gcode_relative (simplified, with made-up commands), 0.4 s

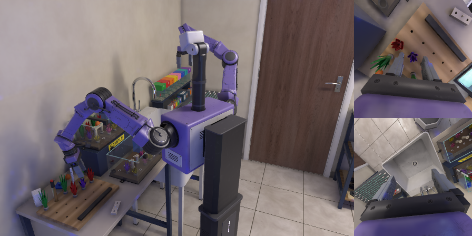R 474 -347 538, 0 0 -100, 0 100 0, 94. L 475 422 107, -15 -21 -97, -82 58 0, 47. Base. Camera -699 858 929, 66 -63 -41, -70 -72 -1

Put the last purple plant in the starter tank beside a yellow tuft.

T2 G91 G1 X-0.3 Y1.2 Z-7.8 A-0.1 B0.1 C1.2 S46.9
